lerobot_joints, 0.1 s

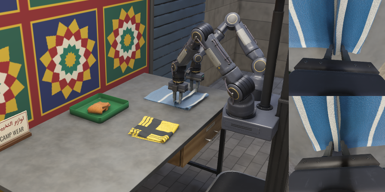R joints -1 43 15 104 -42 47 -43, 453 -120 836, -1 0 -100, 100 -4 -1, 26. L joints -19 44 -7 101 -22 41 -61, 462 104 836, 0 0 -100, -100 4 0, 26. Torso joints 490. Base. Camera -413 1913 1714, 48 -78 -39, -85 -53 1
{"right_j1.pos": -0.9, "right_j2.pos": 43.5, "right_j3.pos": 14.7, "right_j4.pos": 103.9, "right_j5.pos": -42.3, "right_j6.pos": 47.2, "right_j7.pos": -42.6, "right_grip.pos": 24, "left_j1.pos": -19.0, "left_j2.pos": 44.5, "left_j3.pos": -7.2, "left_j4.pos": 101.4, "left_j5.pos": -22.0, "left_j6.pos": 41.4, "left_j7.pos": -61.0, "left_grip.pos": 24, "t1.pos": 490.1, "forward.pos": 0.0, "left.pos": 0.0, "turn_left.pos": 0.0}

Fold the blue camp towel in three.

{"right_j1.pos": -0.7, "right_j2.pos": 41.9, "right_j3.pos": 16.1, "right_j4.pos": 101.4, "right_j5.pos": -40.3, "right_j6.pos": 50.9, "right_j7.pos": -44.9, "right_grip.pos": 24, "left_j1.pos": -19.0, "left_j2.pos": 42.8, "left_j3.pos": -6.4, "left_j4.pos": 98.8, "left_j5.pos": -21.3, "left_j6.pos": 45.7, "left_j7.pos": -62.1, "left_grip.pos": 24, "t1.pos": 490.2, "forward.pos": 0.0, "left.pos": 0.0, "turn_left.pos": 0.0}
